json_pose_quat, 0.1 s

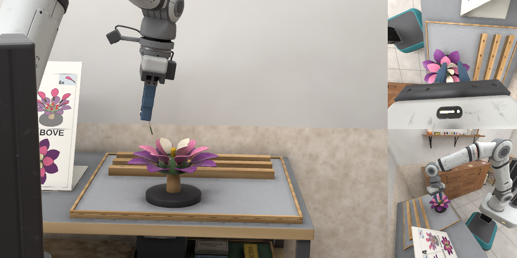R 493 -359 186, 4 15 -99, 97 -24 1, 25. Camera -757 -1 464, 91 -34 -23, -34 -94 1
{"arm": {"position": [0.493, -0.359, 0.186], "rotation": [0.044, -0.785, -0.615, -0.062], "gripper": 0.025}}

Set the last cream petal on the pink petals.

{"arm": {"position": [0.454, -0.365, 0.182], "rotation": [0.038, -0.661, -0.749, -0.034], "gripper": 0.021}}
